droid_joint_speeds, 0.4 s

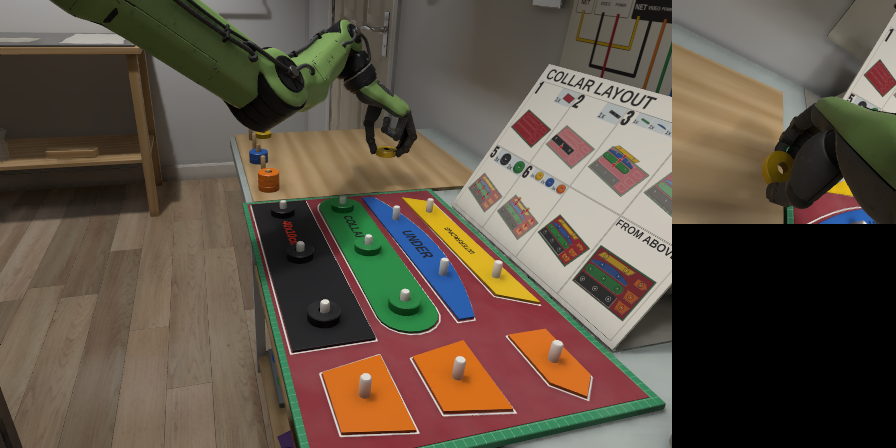R joints 30 42 66 -91 73, 497 -595 83, 0 0 -100, -5 -100 0, 34, tips 15 22 124, 23 70 126, 7 71 125, -10 42 56. Torso joints 712. Base. Camera -465 -500 397, 89 0 -45, 2 -100 3

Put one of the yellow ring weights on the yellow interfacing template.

[0.01, -0.01, -0.02, 0.01, -0.01, 0.80, 0.000, 0.000, 0.000, 0.000, 0.000, 0.000, 0.000, 0.000, 0.000, 0.000, 0.000, 0.000, 0.000, -0.091, 0.007, -0.385]
